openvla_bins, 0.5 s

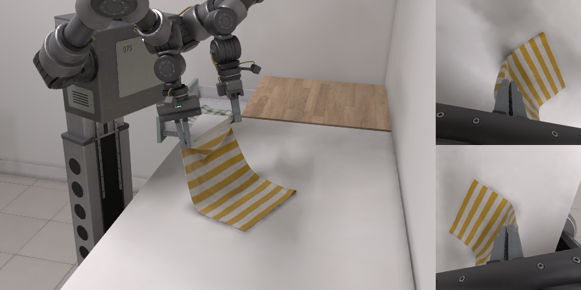R -86 -4 1383, 18 95 27, -98 20 -8, 3. L 59 -82 1559, 18 95 27, 13 25 -96, 2. Base. Camera 1596, 1 -91 -41

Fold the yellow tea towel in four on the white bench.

122 143 139 137 124 138 9 123 143 138 137 123 139 0 128 128 128
